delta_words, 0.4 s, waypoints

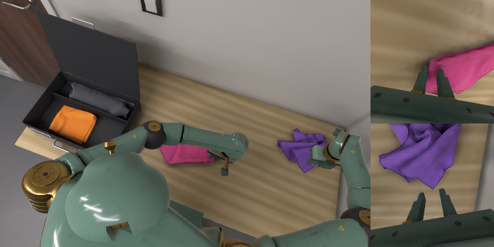R 533 951 265, 0 100 -1, 98 0 -20, 31. L 140 1006 307, -24 97 10, -90 -26 35, 20. Base. Camera 1838, 2 91 41, 100 -2 0

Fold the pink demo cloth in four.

R right 0 L left 8 up 42 tipnear 3 cw 5 tipright 4 open 5 B500500500
